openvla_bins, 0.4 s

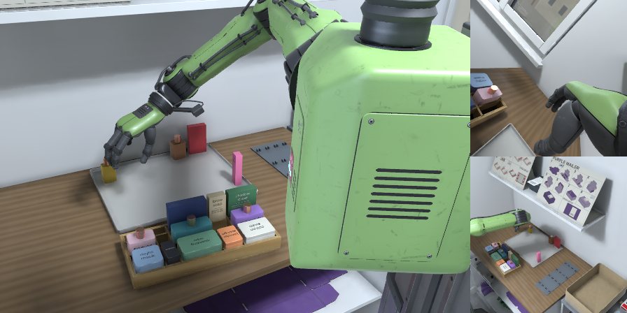R -247 9 1005, -31 87 39, -67 9 -74, 66, tips 15 7 124, 24 87 125, 7 87 125, -10 40 66. Base. Camera 662, 2 -88 -48

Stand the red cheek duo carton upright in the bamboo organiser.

117 123 167 117 206 169 176 128 128 128 128 128 128 128 128 128 128 128 128 128 128 128
